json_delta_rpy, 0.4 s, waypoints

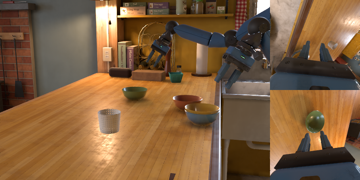R 808 -257 1148, 50 1 -86, 86 5 50, 36. L 425 327 1157, 50 15 -85, 81 28 52, 36. Camera 443 1503 1368, 25 -95 -21, -97 -25 -1

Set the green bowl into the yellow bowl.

{"right": {"position": {"x": 8.5, "y": -0.4, "z": -10.8}, "rotation": {"roll": 0.8, "pitch": -0.9, "yaw": -3.0}}, "left": {"position": {"x": 0.1, "y": 0.1, "z": 0.0}}}
